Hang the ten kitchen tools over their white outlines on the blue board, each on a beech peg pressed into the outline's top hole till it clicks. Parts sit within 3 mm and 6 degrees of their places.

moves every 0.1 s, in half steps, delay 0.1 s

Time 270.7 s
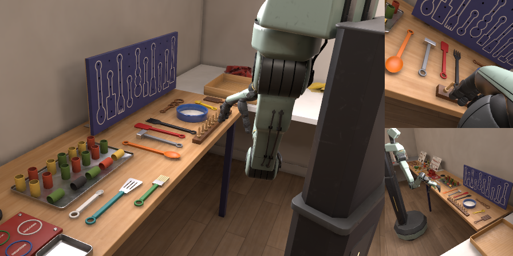C525 R551648577500600500430500571115t519487648i527625649m505626650r484626645e564644493

hold
Rm500498500
Ri497500500m500477498r500488501
Ri495500500m501448482r500451492
Ri493500499m502436455r502430465
Rm502455450r503442438
Rm502481465r503474446
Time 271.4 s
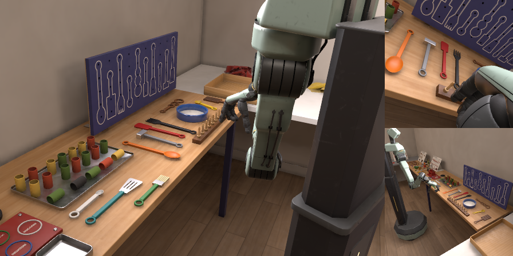C525 R551648577500600500430500571083t519487647i520622650m507557608r486553609e564644493

Rm501496487r501495471
Rm500499492
Ri500501500
R490502495501500502500t500503501i500497500
R474504485503498503500t500507501i500493500
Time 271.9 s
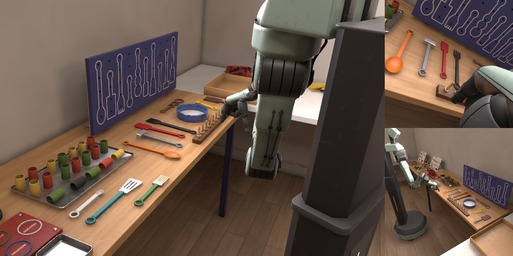C525 R551648577499600500430499571080t520488648i520620650m507553590r487548580e563644493

R454504473504496505500t500510501i500491500
R435506460505494509500t500511500i500491500
R418504446504492511500t500510500i500490500
R406502433501488510500t500510500i500490500
R398500427497486511500t500510500i500489500
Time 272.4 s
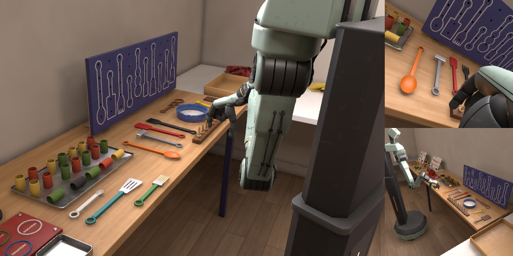C525 R531649565492600503425492566055t520504649i520604650m507552590r487548580e557650481

R396498423495484512500t500511500i500490500
R398494421495484510500t500511500i500489500
R399492418495484510500t500510500i500489500
R399492418493482511500t500510500i500489500
R398492417493482511500t500510500i500489500
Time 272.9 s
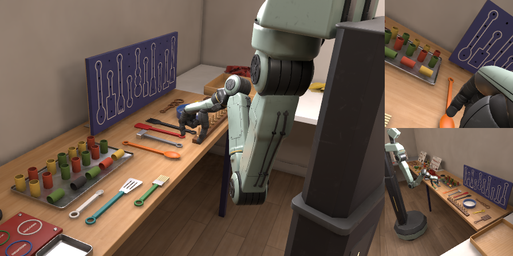C525 R502648543483599497417487554031t520520649i520587650m507552590r487548580e550654470

R400492416493482511500t500510500i500495500
R402490415490482509500t500510500i500495500
R405488417490482509500t500502499i500494499m500500499r500500499
R404490415493482511500t501511497i502484496m500500497r500500497
R404488413493482511500t500501500i500499500m501500500r500500499
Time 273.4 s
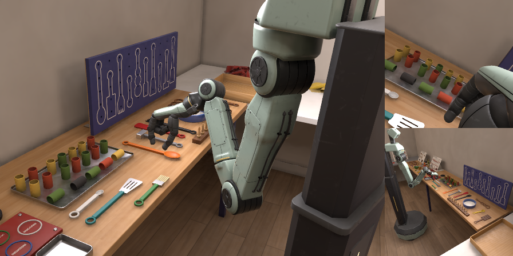C525 R475645519477597488410484541012t520532648i521574649m508552588r487548579e544655463

R404486413491482511500t499501501m500500501r500500501
R406486414491482511500t500499501i500503501r500500501
R409488415491482511500t501511497i502489497m500500497r500501498
R420488425493486511500t500501500i500502500m500500501r500500501
R432490435495488510500i499506501m500500501r500500501
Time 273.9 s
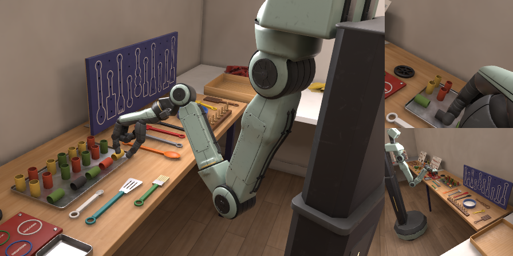C525 R450641496472593477406479527003t520539647i522570648m508552588r487549578e538654460

R449492451496490508500
R465494467495494506500
R480496483
hold
hold
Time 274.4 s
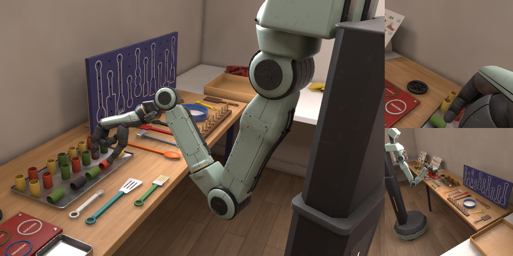C525 R441640488470592474406476523012t520535648i521578650m508552590r487548580e536654459

R500500500
B500500499
B500500495
B500500491
B500500486
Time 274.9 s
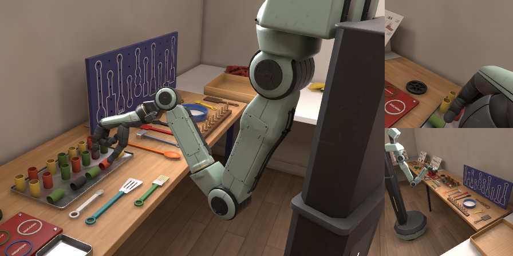C525 R442640489470592474406476525012t520535648i521578650m508552590r487548580e536654459

B500500481
B500500476
R501500502 B500500473
B500500469
B500500464
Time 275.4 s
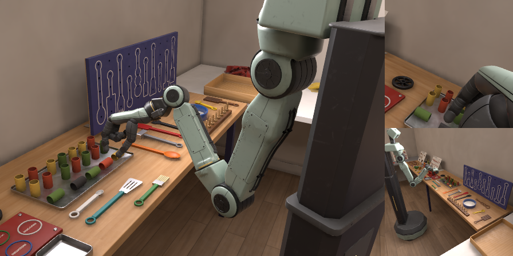C525 R448640501467592477409476533012t520535648i521578650m508552590r487548580e539654462

B500500460
R501498502 B500500456
B500500453
B500500450
B500500447
